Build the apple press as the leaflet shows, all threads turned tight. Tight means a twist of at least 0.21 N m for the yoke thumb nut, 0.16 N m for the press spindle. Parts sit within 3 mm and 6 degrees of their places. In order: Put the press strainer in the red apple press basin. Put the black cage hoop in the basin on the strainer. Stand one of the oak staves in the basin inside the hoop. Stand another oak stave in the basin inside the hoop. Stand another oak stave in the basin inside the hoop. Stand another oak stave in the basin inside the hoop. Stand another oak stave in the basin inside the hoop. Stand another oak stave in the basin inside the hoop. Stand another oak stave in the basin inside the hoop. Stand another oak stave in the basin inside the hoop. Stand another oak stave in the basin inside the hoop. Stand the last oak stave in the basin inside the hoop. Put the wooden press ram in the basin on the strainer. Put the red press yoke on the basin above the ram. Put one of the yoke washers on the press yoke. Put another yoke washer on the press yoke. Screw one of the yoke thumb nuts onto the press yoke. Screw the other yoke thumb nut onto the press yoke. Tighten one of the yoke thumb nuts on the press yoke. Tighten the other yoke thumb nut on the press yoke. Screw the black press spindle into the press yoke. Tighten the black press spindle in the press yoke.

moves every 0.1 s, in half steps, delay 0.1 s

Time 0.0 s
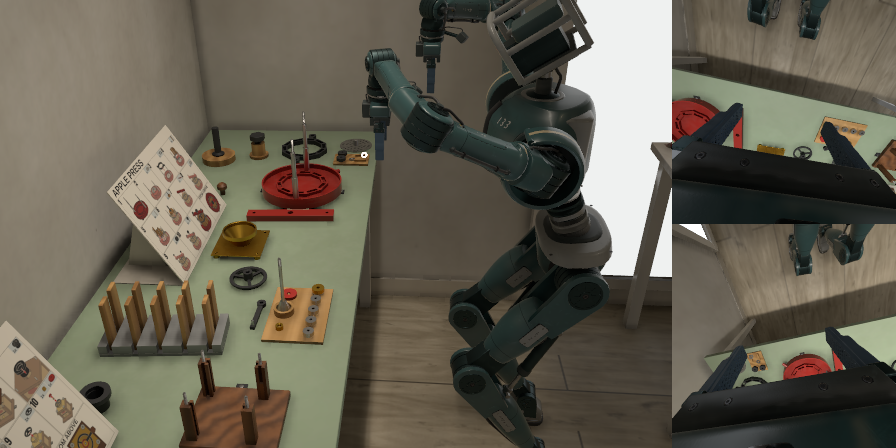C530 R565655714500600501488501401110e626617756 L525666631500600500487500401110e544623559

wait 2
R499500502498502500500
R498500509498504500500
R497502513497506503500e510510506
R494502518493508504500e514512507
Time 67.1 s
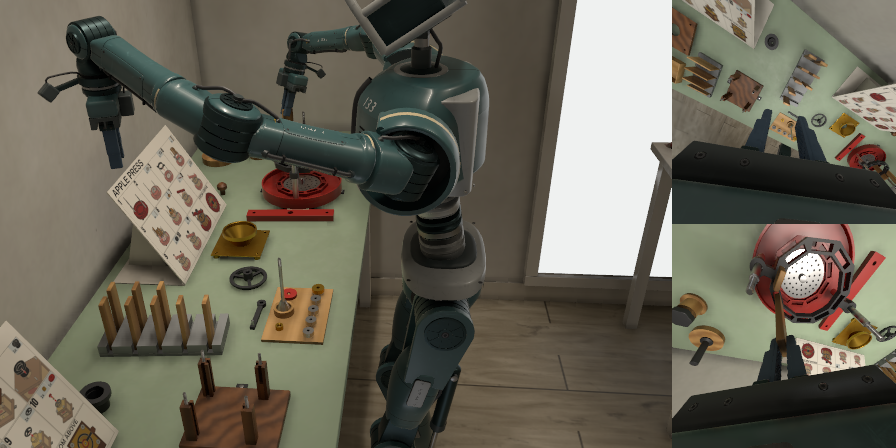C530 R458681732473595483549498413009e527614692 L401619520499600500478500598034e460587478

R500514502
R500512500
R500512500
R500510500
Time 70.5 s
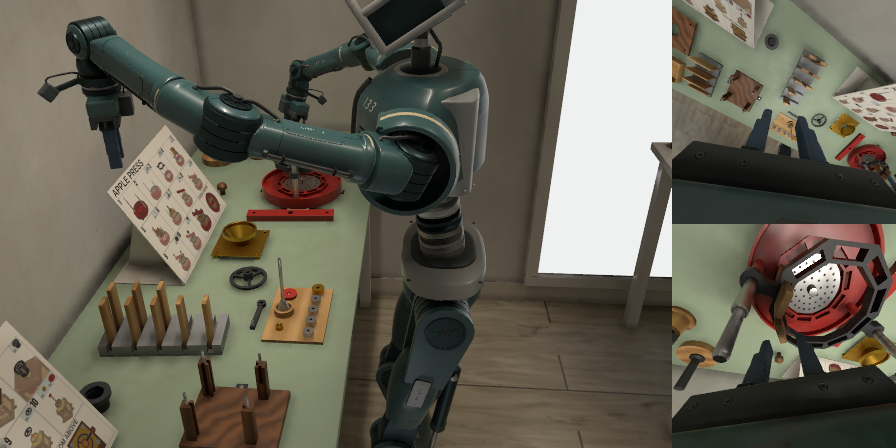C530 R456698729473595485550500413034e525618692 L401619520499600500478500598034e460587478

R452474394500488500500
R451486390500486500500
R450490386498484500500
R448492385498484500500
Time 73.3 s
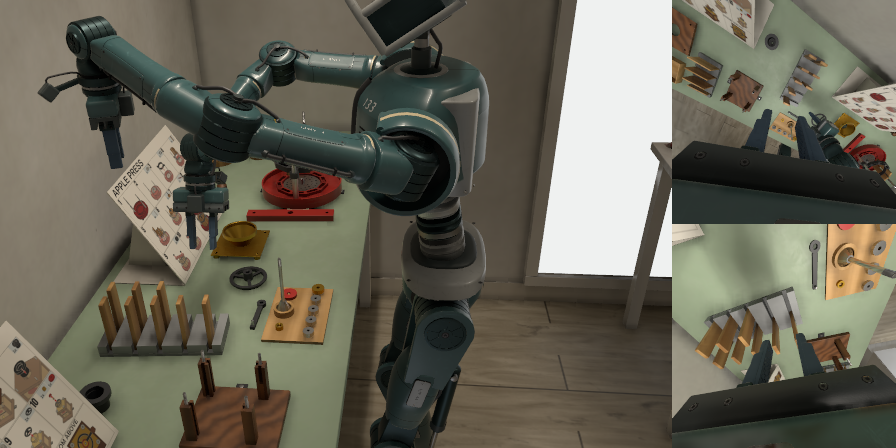C530 R424689554498595468599499489034e465610629 L401619520499600500478500598034e460587478

R512530403499490502500
R507542433499492502500
R503548469
R499538494500500500500
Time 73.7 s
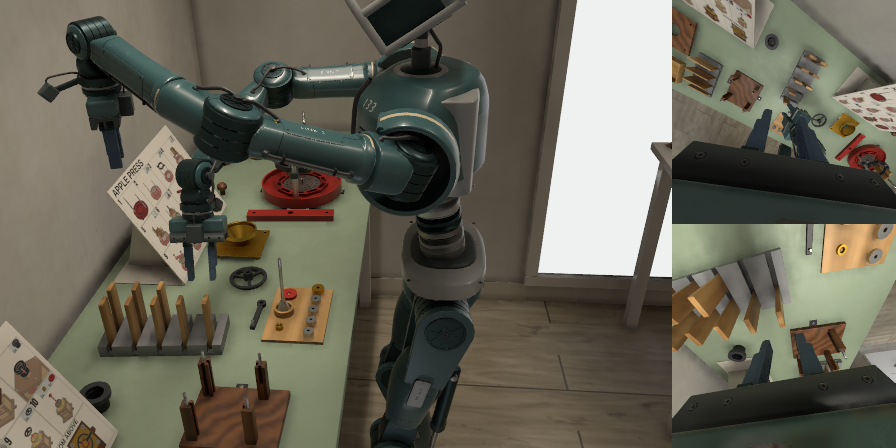C530 R426696532500595467600499498034e464619609 L401619519499600500478500598034e460587478

R499518502
R499504502
hold
hold
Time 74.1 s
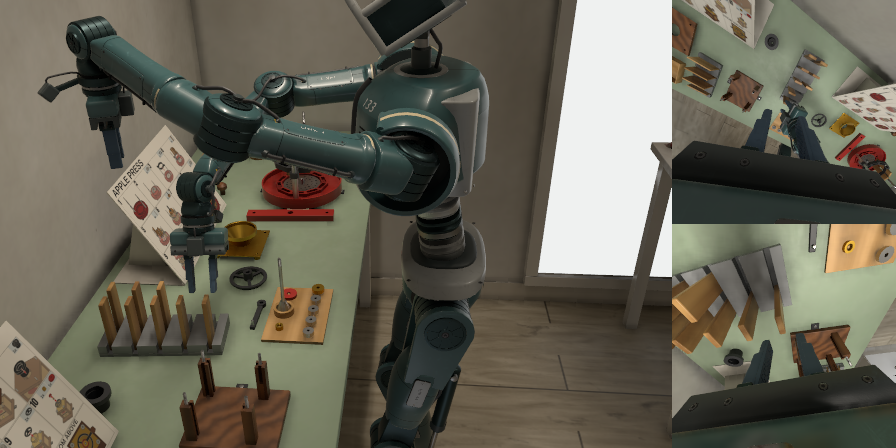C530 R426700532500595467600499497034e464621609 L401619520499600500478500598034e460587478

hold
R500518502
R500538502
R502546501
R500540500
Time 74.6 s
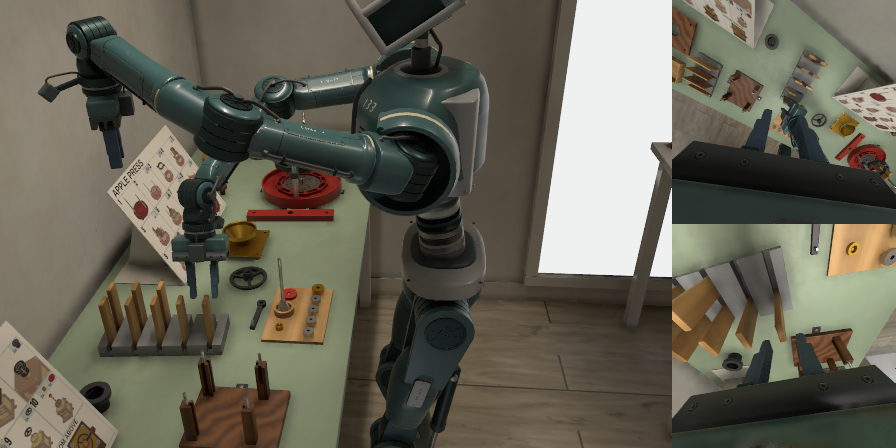C530 R427705532500595468600499497034e464623608 L401619520499600500478500598034e460587478

R500530500
R500520500
R500510500
hold
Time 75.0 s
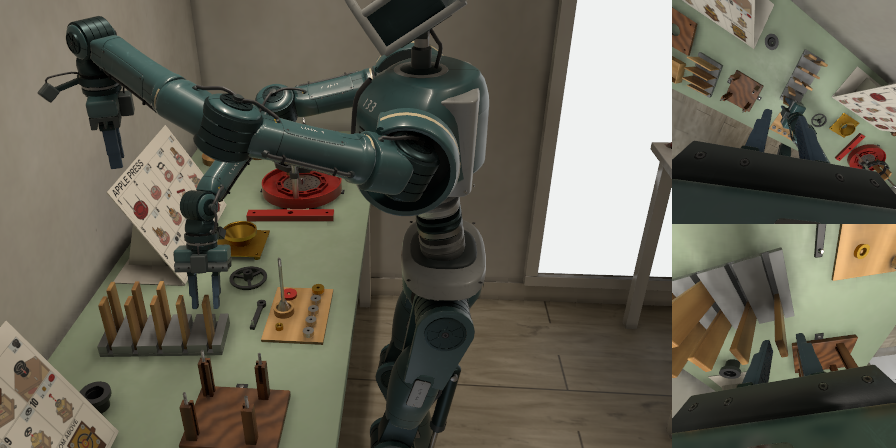C530 R427711533500595468600499497034e465628607 L401619520499600500478500598034e460587478

hold
R500500500500500500466
hold
hold
hold
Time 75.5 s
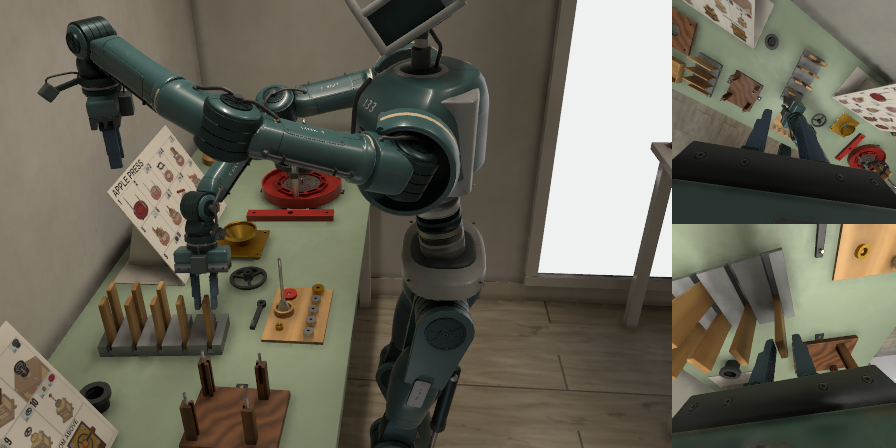C530 R427711532500595468600499497015e465628607 L401619520499600500478500598034e460587478

hold
hold
R500494500
R500470500
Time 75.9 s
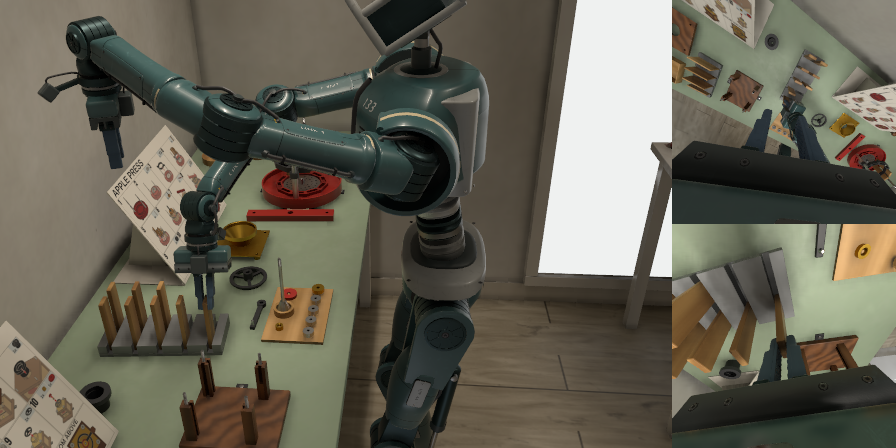C530 R427711532500595468600499497009e465628607 L401619520499600500478500598034e460587478

R501444504
R505432530502490500500
R510434561501480498500
R513446591500472498500
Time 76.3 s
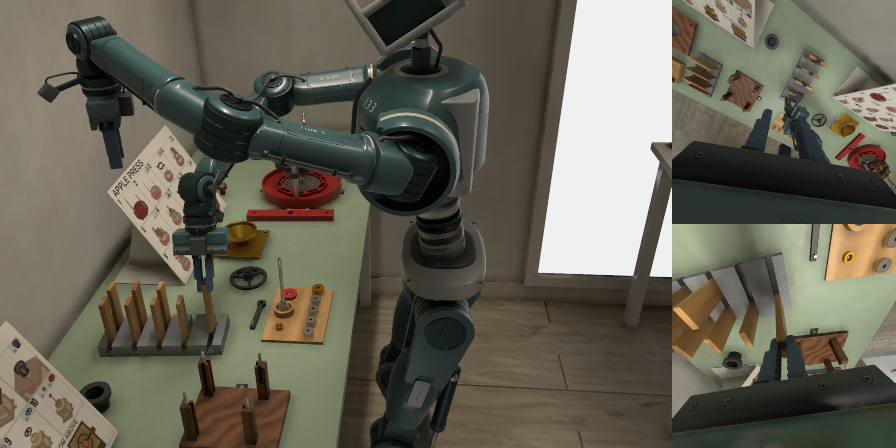C530 R427699536501595468600500502009e464621611 L401619519499600500478500598034e460587478

R517462607500466498500
R519472615500460498500
R519476617501456498500
R520480619502454500500
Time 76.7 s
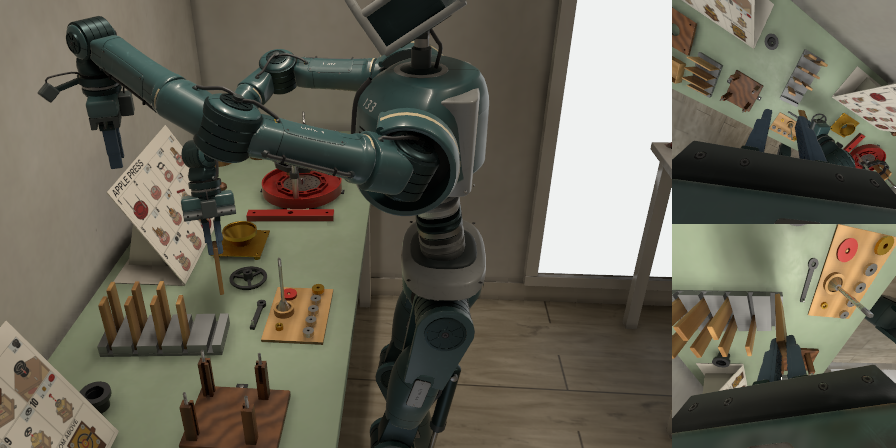C530 R431691559510595469596499528009e465615632 L401619520499600500478500598034e460587478

R520480619502452500500
R518482619501450498500
R518482619501448498500
R518484619500448498500
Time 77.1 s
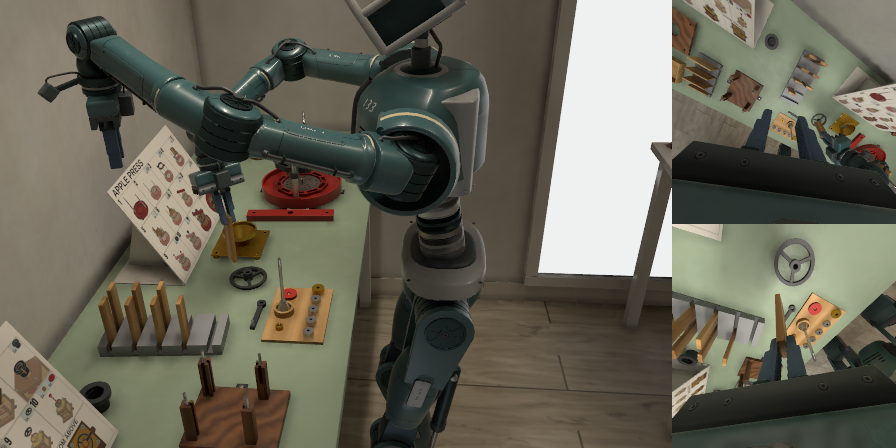C530 R435687585520595475580499560009e471613649 L401619520499600500478500598034e460587478

R518482619500446500500
R518482621500444500500
R516482621502444500500e535486545
R516484621501444498500e534486539
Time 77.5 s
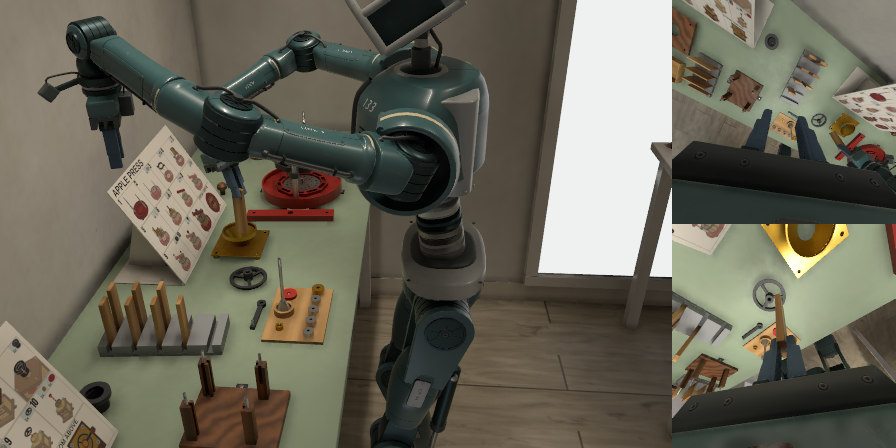C530 R439683611527595484550500586009e480612663 L401619520499600500478500598034e460587478

R516482620502442500500
R516482621500442500500
R514482620500442500500
R514482620500444498500
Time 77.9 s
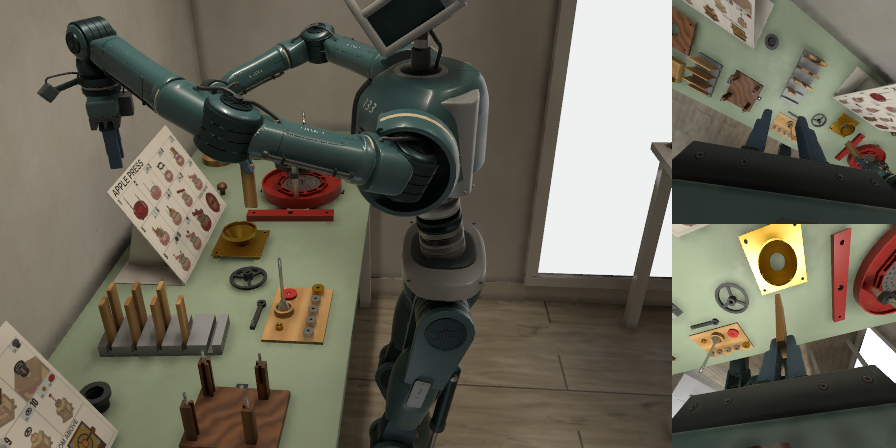C530 R442679637531595497511500599009e488610672 L401619520499600500478500598034e460588478

R514482620500444498500
R514482620500444500500e547486532
R514482620502444500500
R514482620500446500500
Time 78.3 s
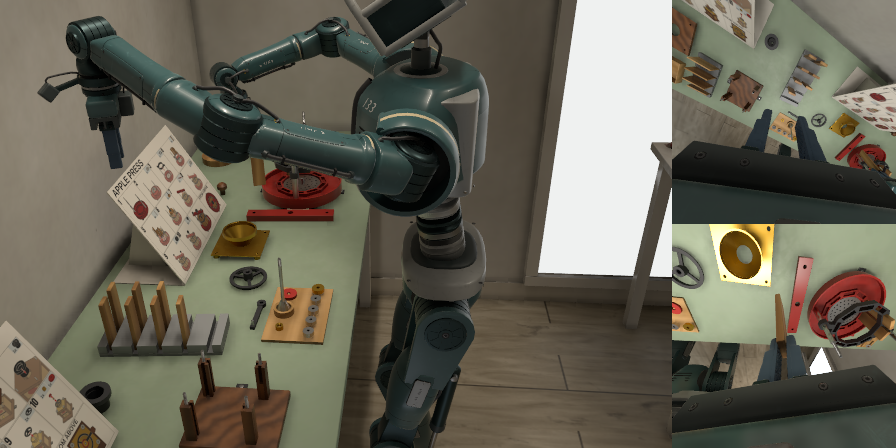C530 R445676662529595509470500595009e498608679 L401619520499600500478500598034e460587478

R514484620500448500500
R512484620500450500500
R512484619500452500500
R512486619500454500500
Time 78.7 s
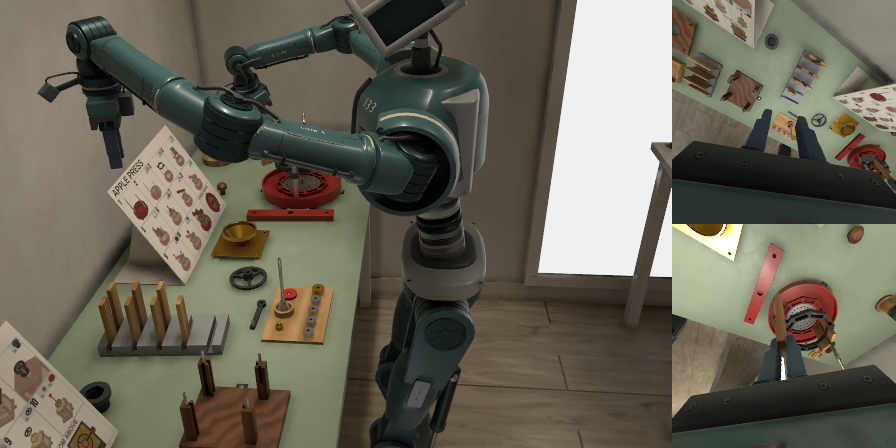C530 R448672688523595519437500577009e508608685 L401619520499600500478500598034e460587478

R512488619500456500500
R512492619500460500500
R511498615502462500500e516498506
R510518596502468500500
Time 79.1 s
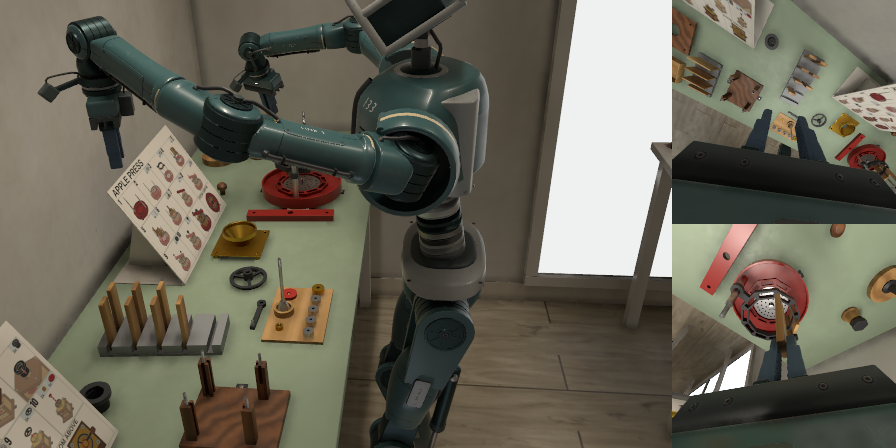C530 R451670714516595525416500555009e515609688 L401619520499600500478500598034e460587478

R506534570500476500500
R505546538
R501546512
R498530500
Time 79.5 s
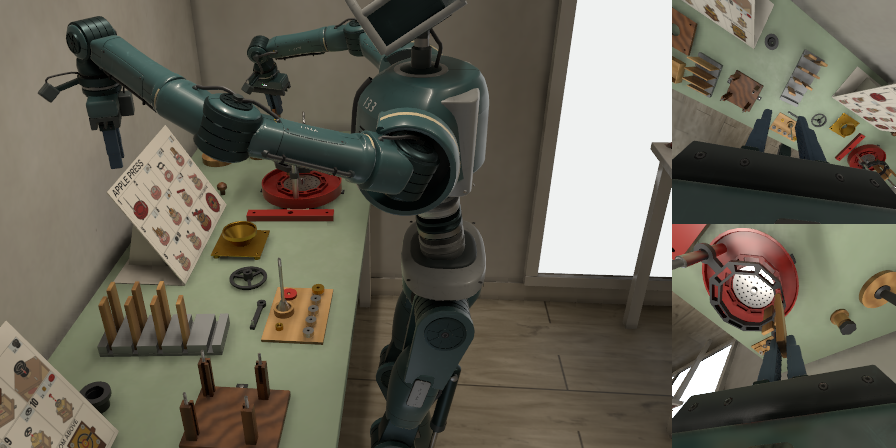C530 R453679727513595527409500542009e515612689 L401619520499600500478500598034e460587478

hold
hold
hold
hold
R500504500500498500500
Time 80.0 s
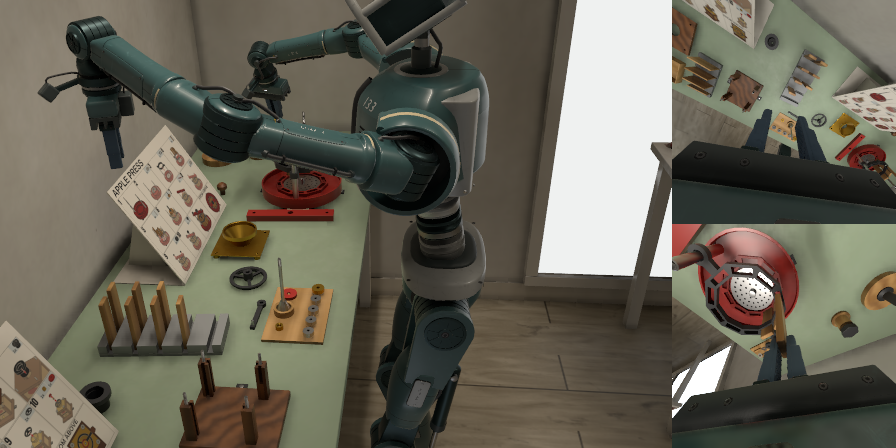C530 R453680727513595528409500543009e515612689 L401619520499600500478500598034e460587478

R502508500
R502512500
R502512501
R500512502
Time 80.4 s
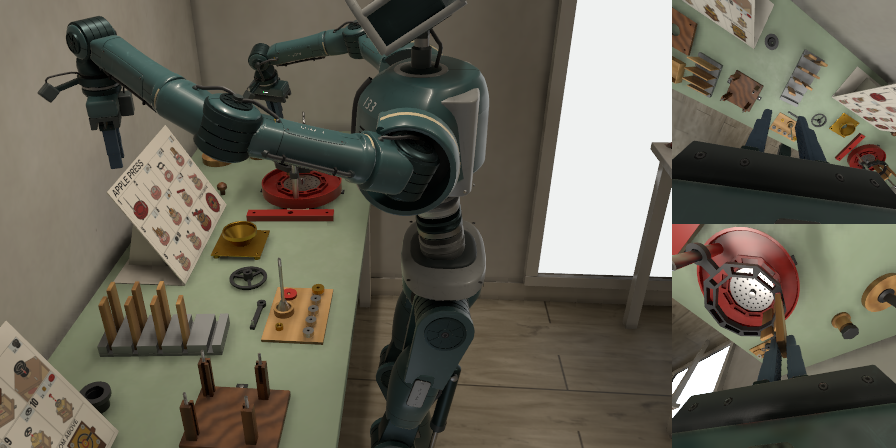C530 R453682727512595528409500542009e515613689 L401619520499600500478500598034e460587478

R500512500
R498510499
R500510498
R500506500
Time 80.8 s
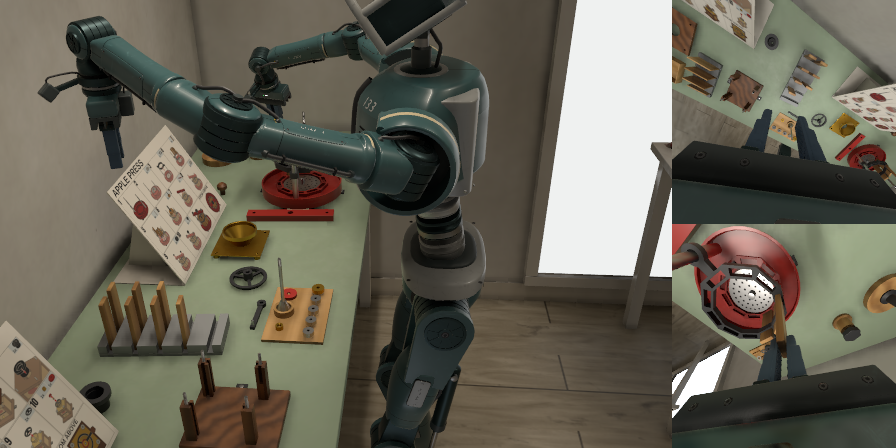C530 R453684727512595528409500542009e515614689 L401619520499600500478500598034e460587478

hold
R500500500
hold
R500504500
R500522500
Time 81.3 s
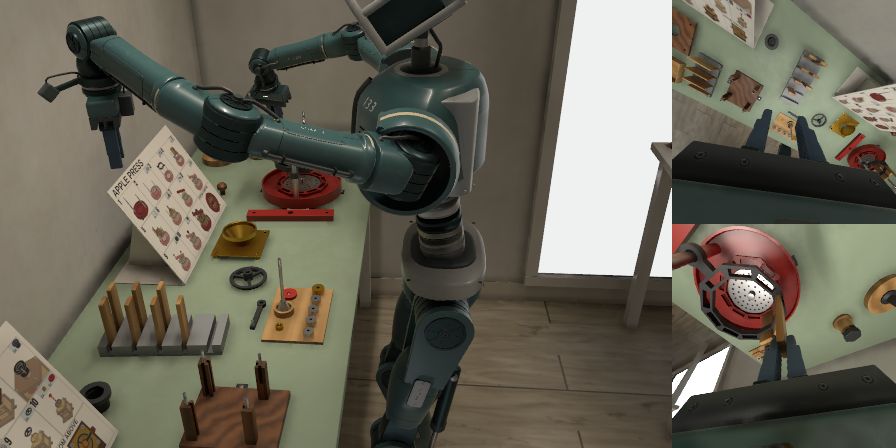C530 R453685727512595528409500542009e514614689 L401619520499600500478500598034e460587478

R500540500
R500550500500498500500
R500552500
R500552500
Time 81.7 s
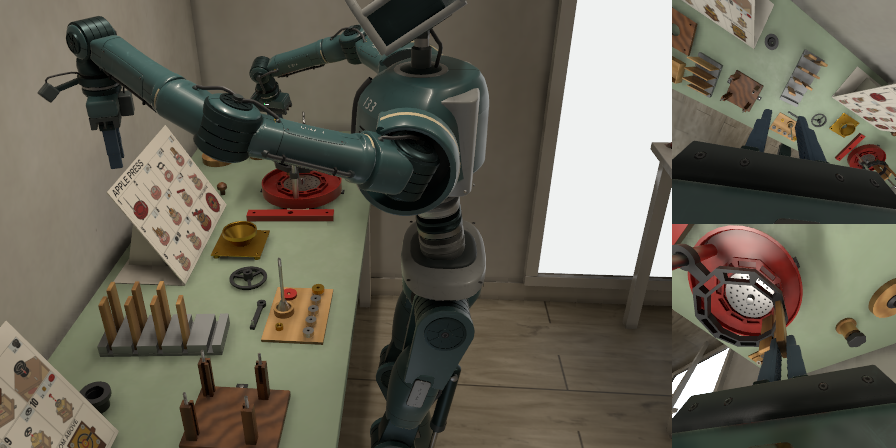C530 R453692727513595528409500541009e513616688 L401619520499600500478500598034e460587478

R500550500
R500540500
R500528500
R500520498
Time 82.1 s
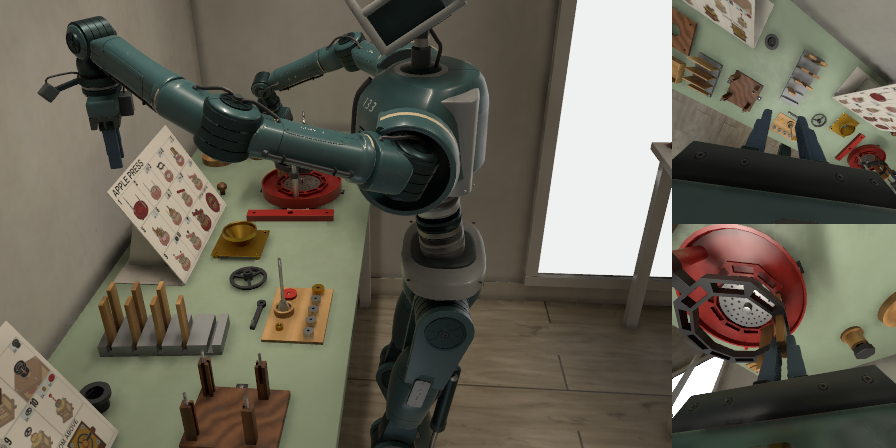C530 R453703727513595528409500541009e510620687 L401619520499600500478500598034e460587478

R500516500
R500516500
R500514500
R498508499
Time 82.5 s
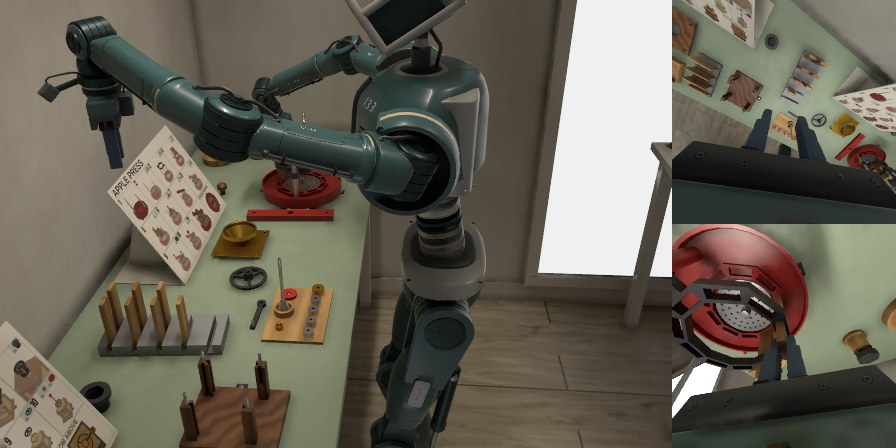C530 R453707727513595528409500541009e509622686 L401619520499600500478500598034e460587478

hold
hold
hold
R500502500500500500525
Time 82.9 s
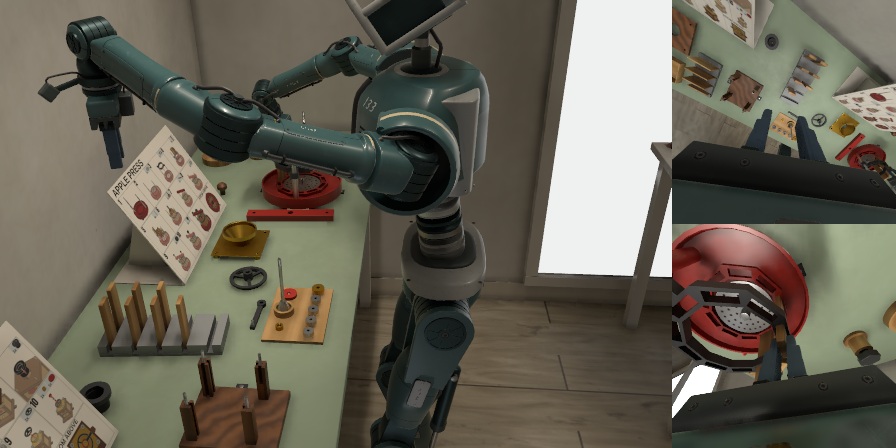C530 R453707727513595528409500541009e508623686 L401619520499600500478500598034e460587478

hold
hold
hold
R500500500
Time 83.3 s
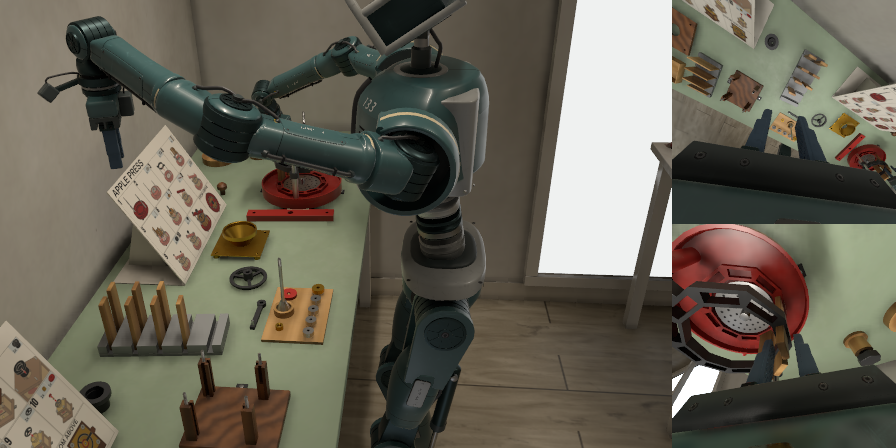C530 R453708727513595528409500541032e508623686 L401619520500600500478500598034e460587478

hold
R500484500
R500454500
R494440477500510500500
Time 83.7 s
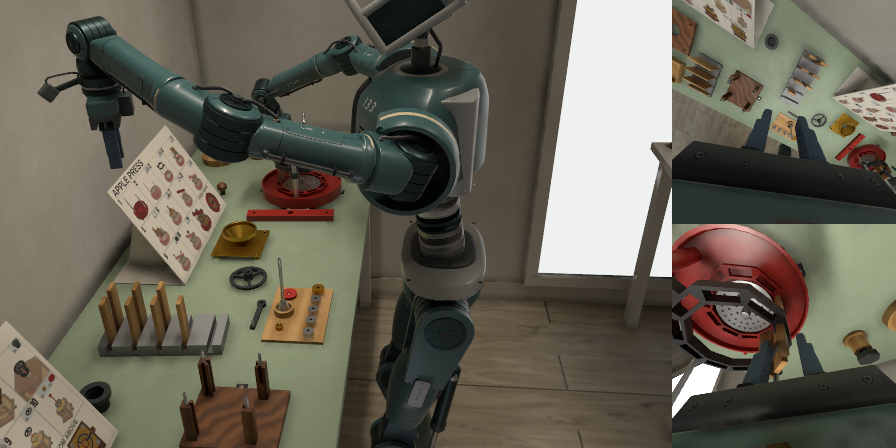C530 R453705727513595528409500541034e509622686 L401619520500600500478500598034e460587478

R483448436500530500500
R471464402500548500500e470478487 Le500502500
R465480387500558500500e456484478
R467492387500564500500e448494473
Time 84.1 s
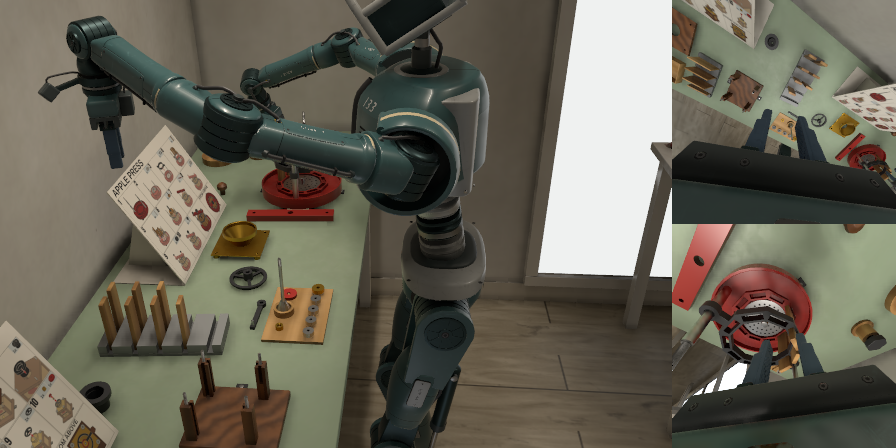C530 R448695712519595524422500562034e508617686 L401619520499600500478500598034e460587478

R468498390500566500500e449498469
R468500392500566500500
R468502392500566500500
R468504390500566500500
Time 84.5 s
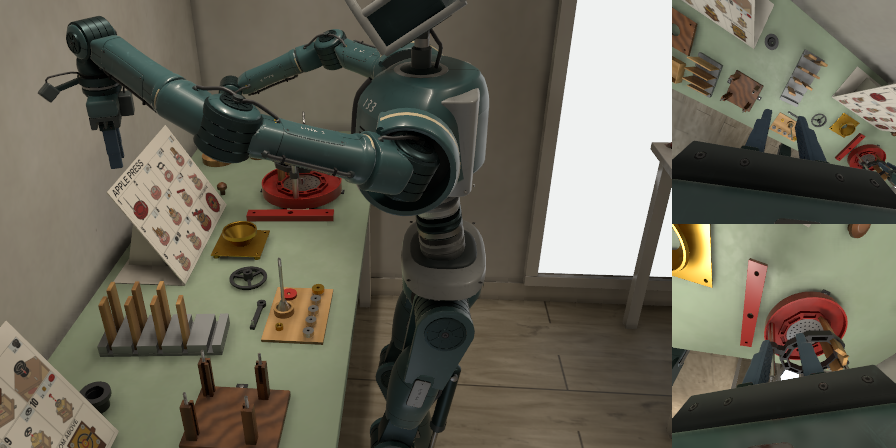C530 R441695688528595512460500592034e497616680 L401619520499600500478500598034e460587478

R465504389500566500500
R465504389500562502500
R466504393500554502500
R470502408500542500500
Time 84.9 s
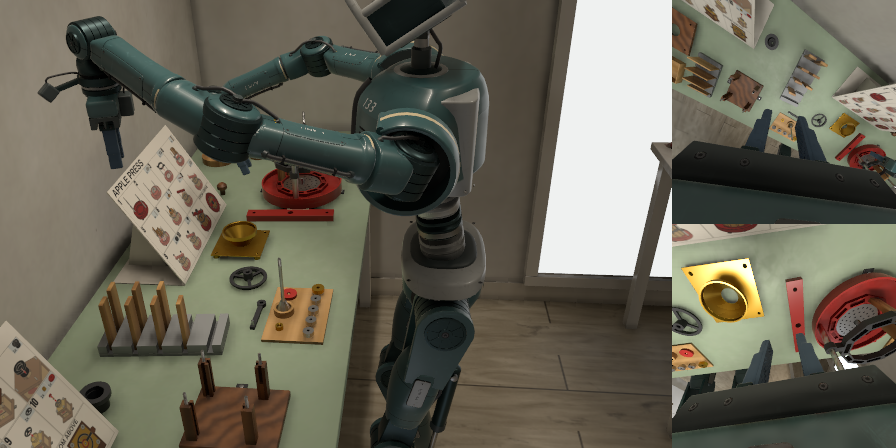C530 R434696665531595499505500600034e488618672 L401619520499600500478500598034e460587478

R475502430500530500500
R486502458500518500500
R494500483
R499500496
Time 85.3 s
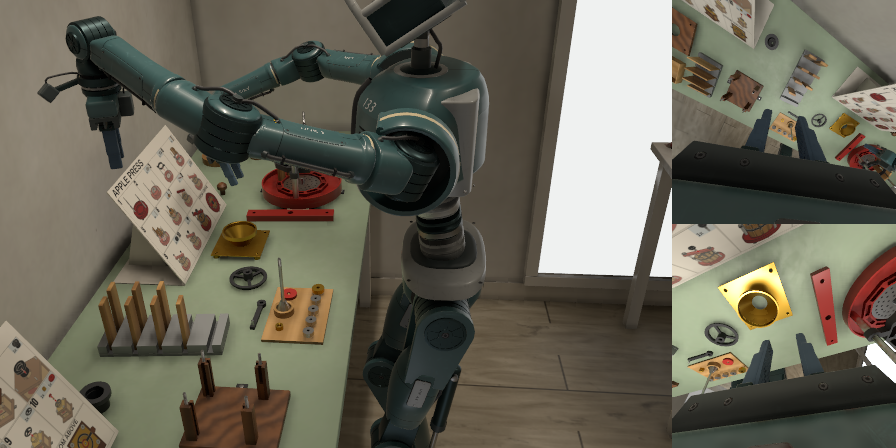C530 R430696652531595493524499597034e483620667 L401619520499600500478500598034e460587478

hold
hold
B500502500
B500507500
B500514500
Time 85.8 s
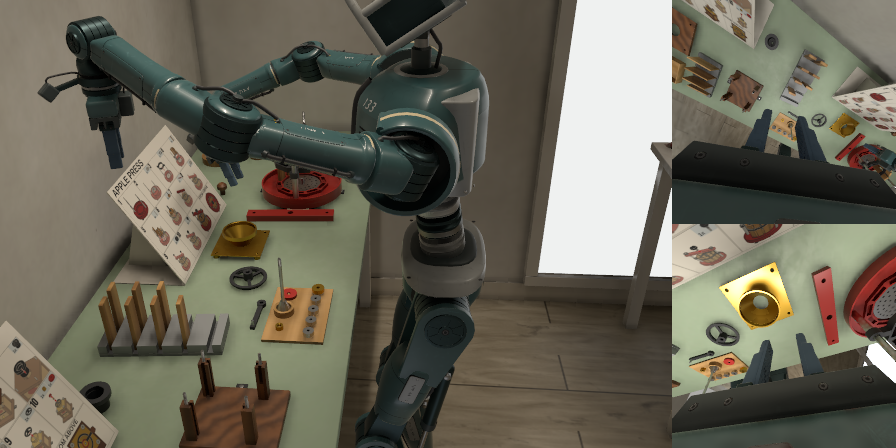C530 R430696651531595493524500597034e483620667 L401619519499600500478500598034e460587478

B500521501
B500527501
B500531501
B500533501
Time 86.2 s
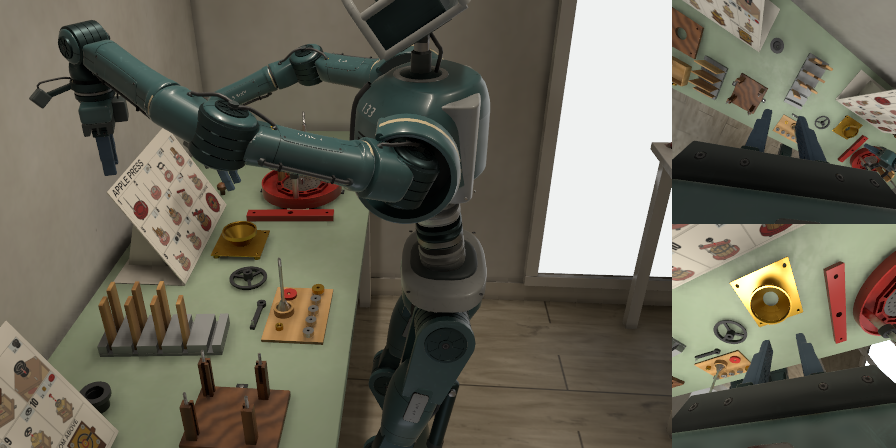C530 R428696641531595493524500597034e481620655 L400619509499600500478500598034e459587466

B499533501
B499531501
B500527501
B500522501
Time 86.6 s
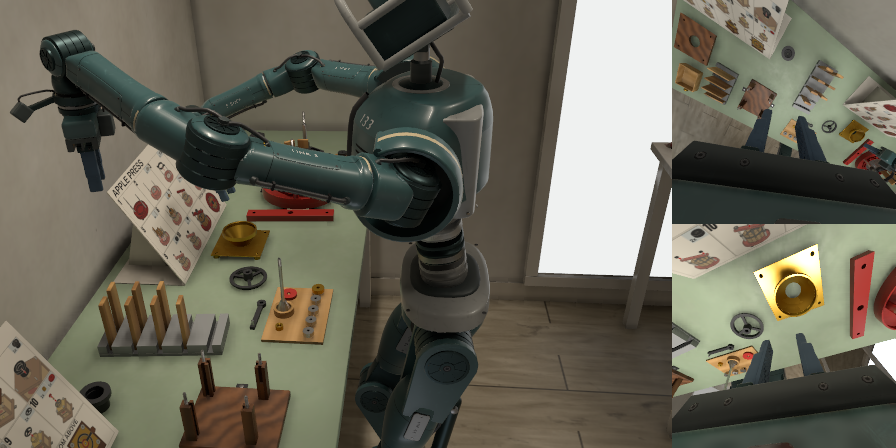C530 R427696629531595493524500597034e480620644 L399619496499600500478500598034e458587455

B500515500
B500508500
hold
hold
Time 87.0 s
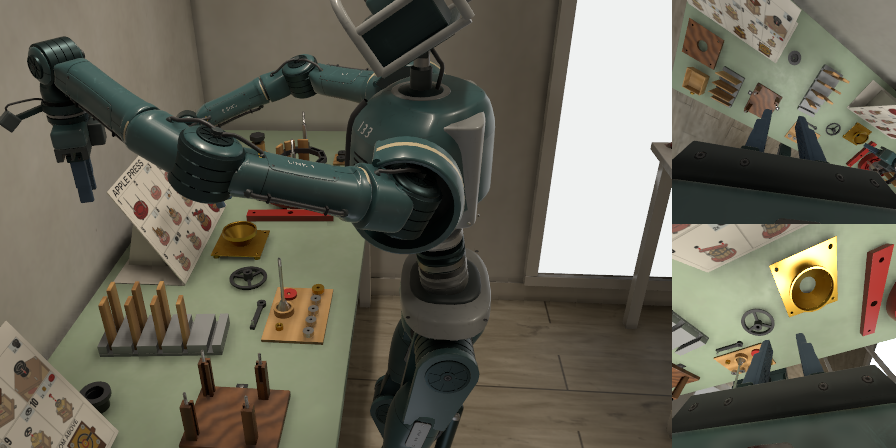C530 R426696621531595493524500597034e479620637 L398619489499600500478500597034e457587448

hold
hold
hold
R491496471500510500500
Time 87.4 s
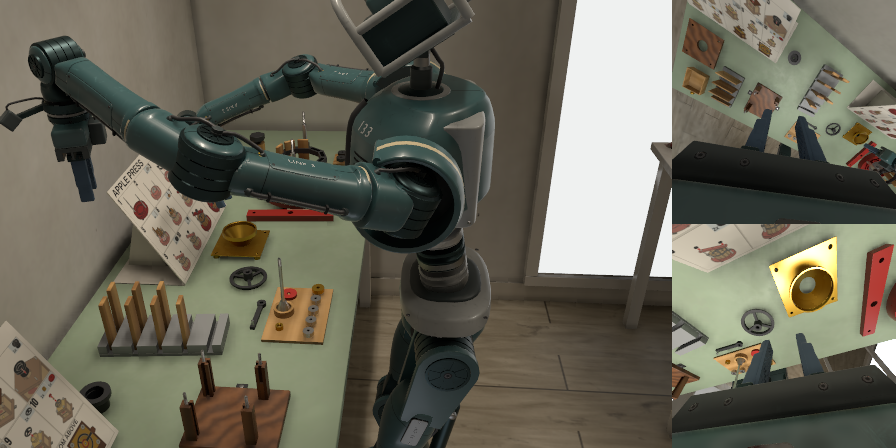C530 R426696622531595493524500597034e479620637 L398619489499600500478500597034e457587448

R480494439500524500500
R471490408500538500500
R466490395500550500500
R462490390500556500500
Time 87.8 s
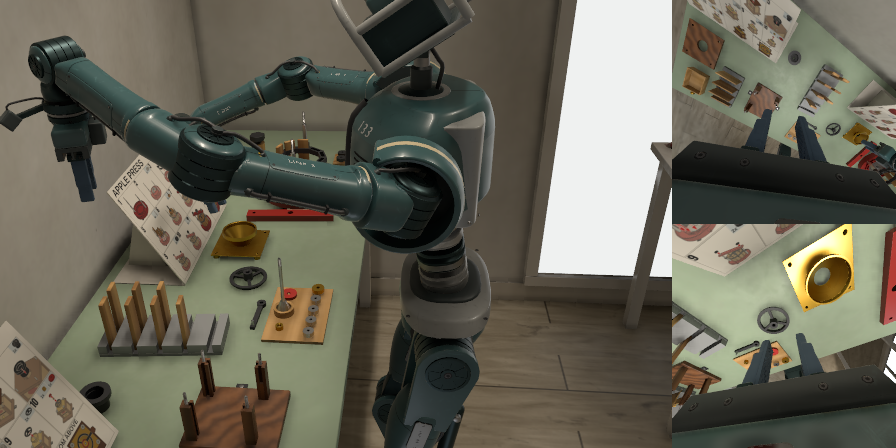C530 R422695610529595488539500592034e476620633 L398619489499600500478500597034e457587448

R462490390500562500500
R463490392500564500500
R463490394500564502500
R463492394500564502500
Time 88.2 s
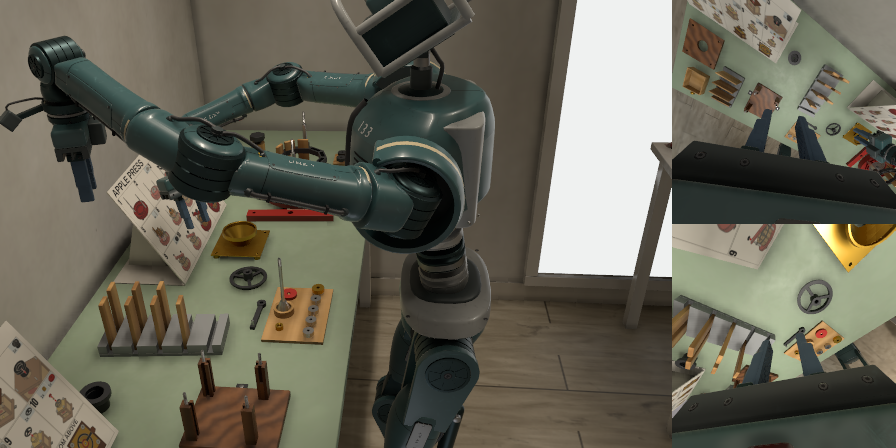C530 R414692587522595477575499566034e470620624 L398619489499600500478500597034e457587448

R461494394498564500500
R458496391498562500500e476492442
R460502388500560500500
R463514402500550502500
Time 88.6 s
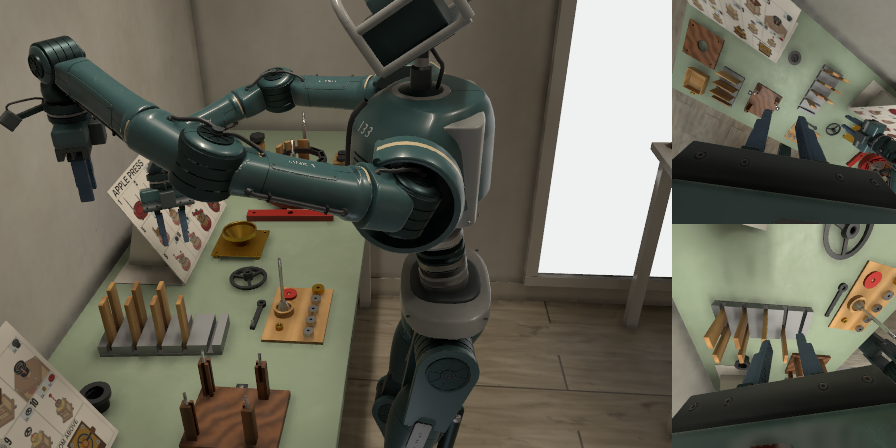C530 R406691563509595469597499526034e465620613 L398619489499600500478500597034e457587448

R471530420499538502500
R484542457498520500500
R494544485500506500500
R498528500
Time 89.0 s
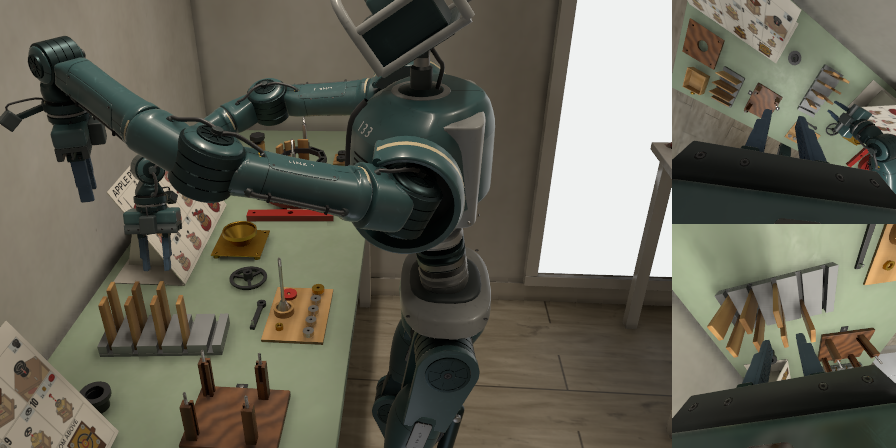C530 R400697546501595468600499498034e461623600 L398619489499600500478500597034e457587448

hold
hold
hold
hold
hold
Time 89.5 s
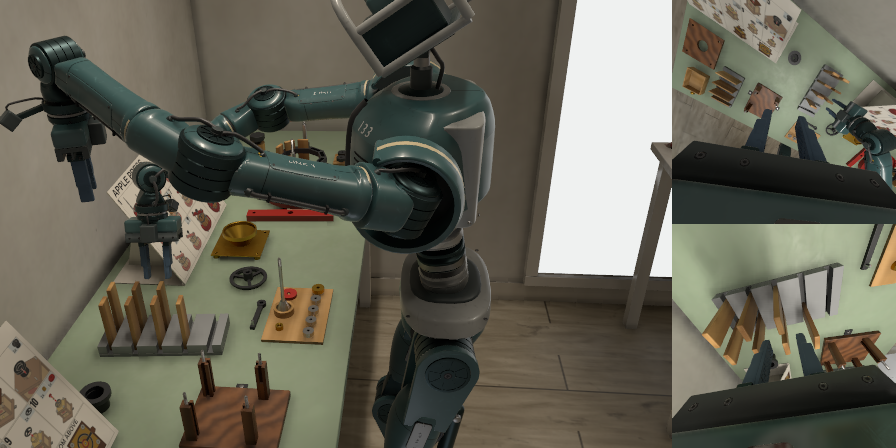C530 R400700546500595468600499498034e461625599 L398619489499600500478500597034e457587448

R499518502
R499538502
R498546500
R498538500
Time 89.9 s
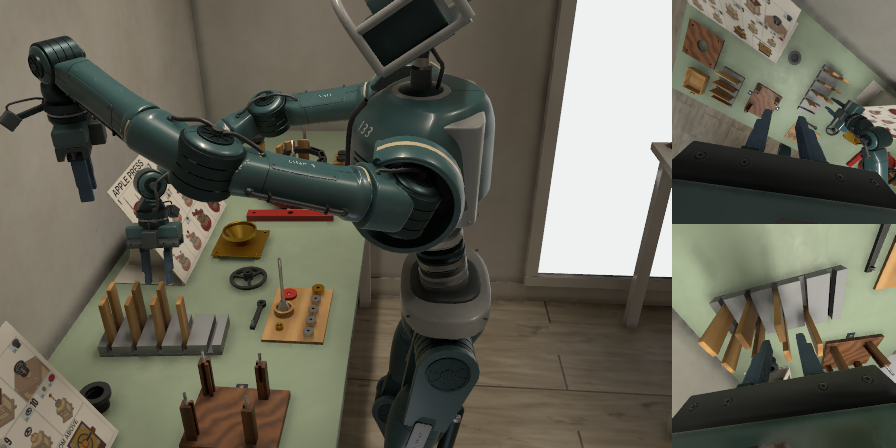C530 R399705547500595468600499498034e462628598 L398619489499600500478500597034e457587448

R500530498
R500520500
R500510500
hold
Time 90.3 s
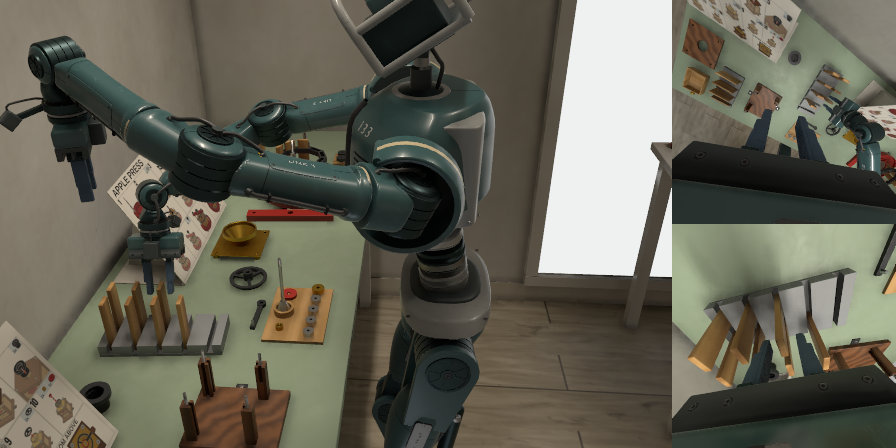C530 R399711547500595468600499498034e462632595 L398619489499600500478500597034e457587448

hold
R500500500500502500466
hold
R500500500
hold
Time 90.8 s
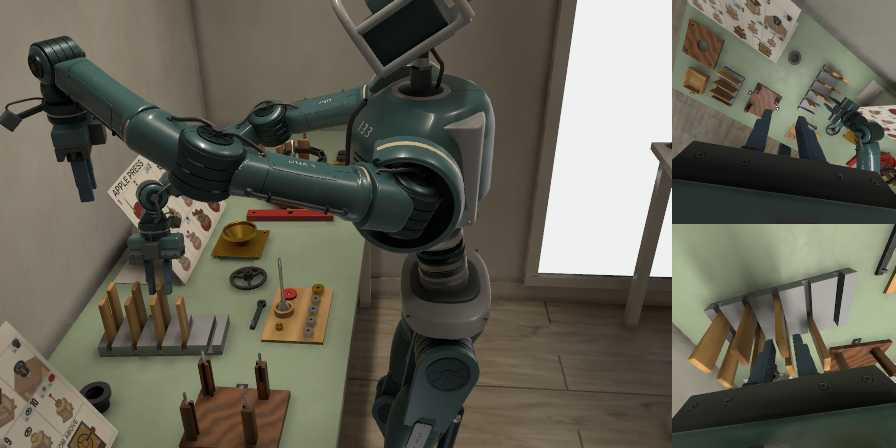C530 R399711547500595468600499497021e462632595 L398619489499600500478500597034e457587448

hold
hold
R500496500
R500470500
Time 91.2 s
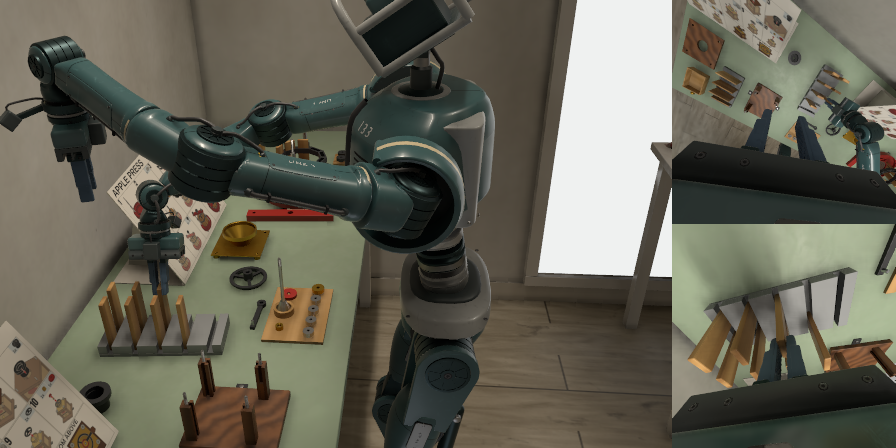C530 R399711547500595468600499497009e462632595 L398619489499600500478500597034e457587448

R503444505500498500500
R511430530500486500500
R522432559500472500500
R530444585500460498500
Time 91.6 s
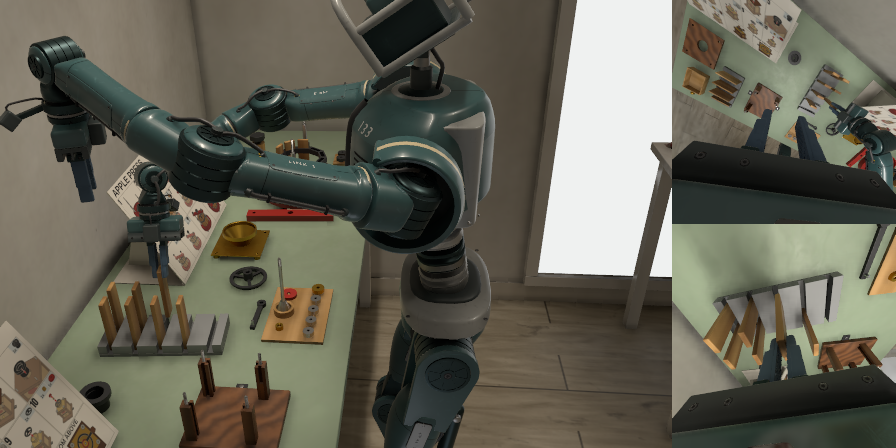C530 R401700551501595468600500504009e462626601 L398619489499600500478500597034e457587448

R536460603500452498500
R540472612500446498500
R540474612501442498500
R538476610501438498500
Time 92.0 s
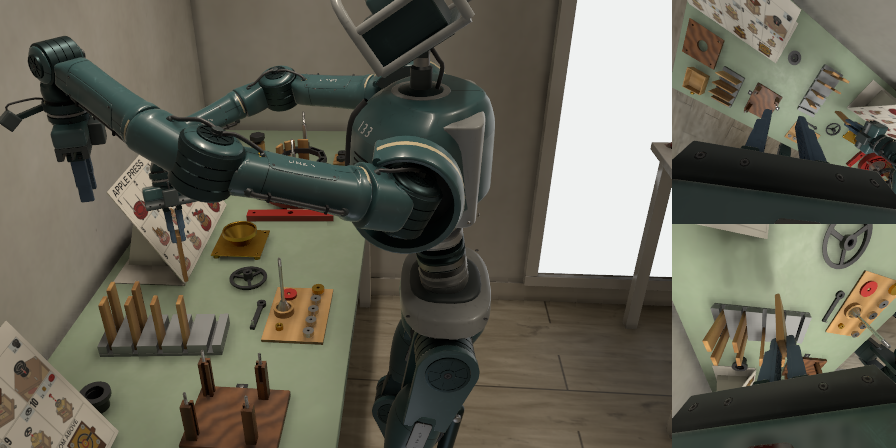C530 R408691573513595471592500539009e466620617 L398619489500600500478500597034e457587448

R537478608500438500500
R535482607500438500500
R534484603502438500500
R533484599501438498500
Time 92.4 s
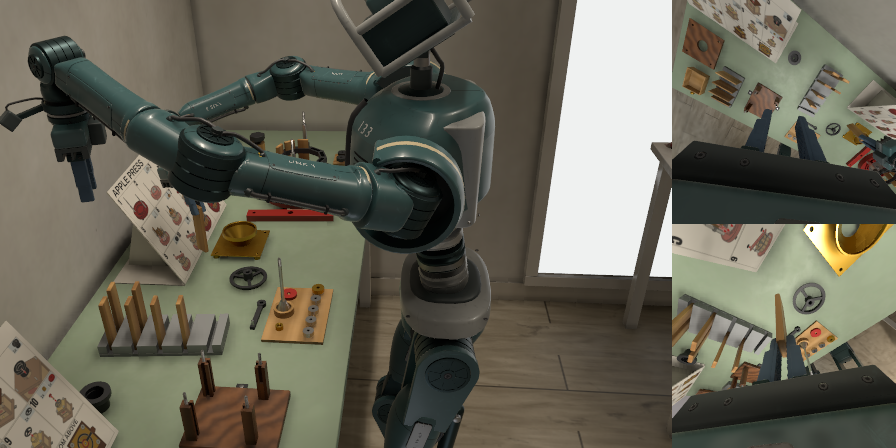C530 R417686599525595481561500579009e473617630 L398619489499600500478500597034e457587448

R531484598500436498500
R531484598500436500500
R531484598500438500500
R530482596500438500500e528480533
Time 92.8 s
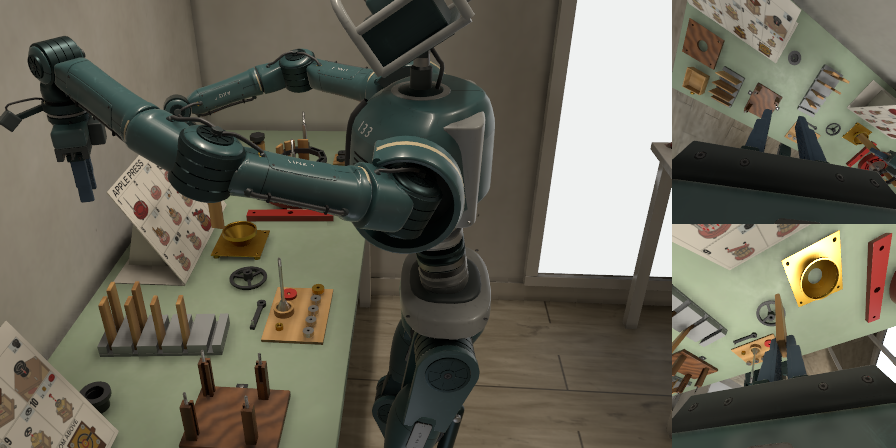C530 R423683617530595493524500597009e477616635 L398619489500600500478500597034e457587448

R528484594500438500500e528478531
R528484594502438500500
R526484595502436500500
R526484597500436498500
